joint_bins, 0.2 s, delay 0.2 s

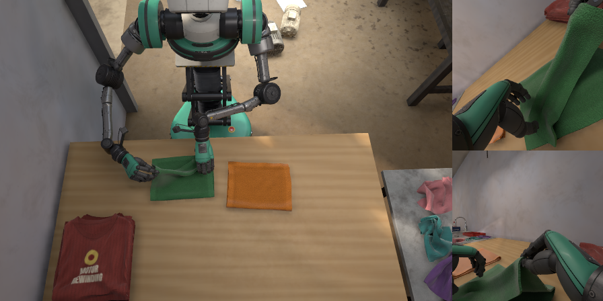R joints 39 46 -31 75 140 -43 -51, 614 -199 929, 17 84 -51, 78 19 59, 0, tips 16 40 125, 23 53 126, 4 51 126, -13 47 122, -27 49 109. L joints 56 16 -65 95 11 -86 68, 551 -15 841, 10 1 -99, -99 -8 -10, 50, tips 15 -14 124, 21 -79 125, 4 -80 125, -13 -80 122, -28 -82 110. Torso joints 238. Base. Camera 1066 82 2176, -40 1 -92, 2 100 0

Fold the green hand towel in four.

128 128 128 128 128 128 128 0 128 128 128 128 128 128 128 128 128 128 128 128 128 128 128 127 128 130 124 132 130 126 123 128 128 128 128 129 128 128 128 128 128 128 128 128 128 128 128 128 128 128
